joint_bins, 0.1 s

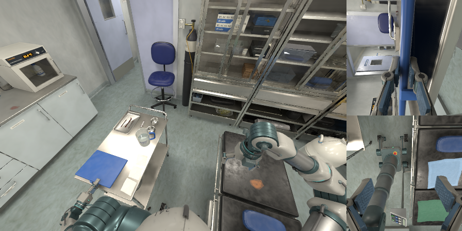R joints 89 45 -58 125 -71 115 -96, 338 -177 1315, 0 0 -100, 0 -100 0, 96. L joints -35 18 49 64 -41 66 -30, 165 600 893, 99 -3 -14, -14 0 -99, 13. Torso joints 549. Base. Head 16 47. Camera 59 24 1852, 66 19 -73, 27 -96 0

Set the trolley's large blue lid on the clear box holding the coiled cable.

128 128 128 128 128 128 128 255 132 125 134 128 120 132 130 0 128 128 128 128 128 128
